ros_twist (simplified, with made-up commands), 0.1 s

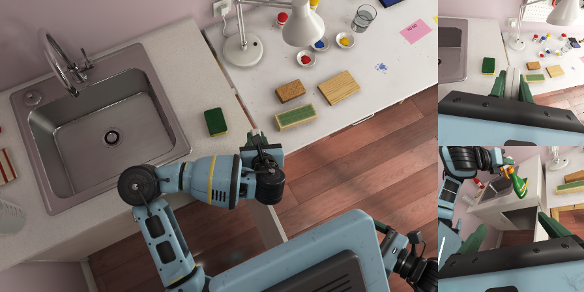R 347 -53 1172, 25 87 -41, 86 -40 -32, 110. L 523 261 1162, 73 33 -60, 41 -91 -1, 24. Camera 176 248 2115, 29 10 -95, 33 -94 0

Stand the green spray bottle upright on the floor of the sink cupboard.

right_twist: {linear: {x: 0.000, y: 0.000, z: 0.000}, angular: {x: 0.00, y: 0.00, z: 0.00}}
right_gripper: {position: 0.110}
left_twist: {linear: {x: -0.100, y: -0.119, z: -0.158}, angular: {x: 0.00, y: 0.00, z: -0.27}}
left_gripper: {position: 0.000}
